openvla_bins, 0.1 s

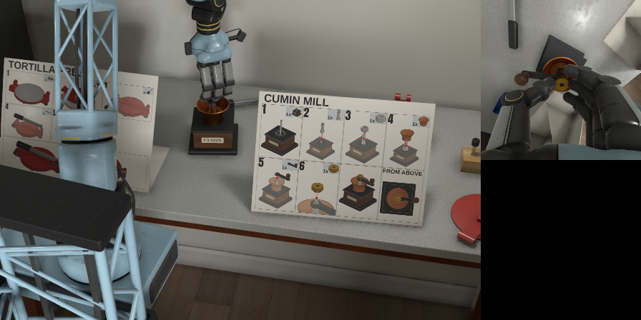R -76 -189 1907, 3 80 60, 38 55 -74, 22, tips 0 -22 175, 30 14 176, 0 24 178, -30 16 176. Camera 1237, 0 -77 -63

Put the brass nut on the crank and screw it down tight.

128 129 128 132 127 129 12 128 125 129 128 128 128 128 131 129 128 128 128
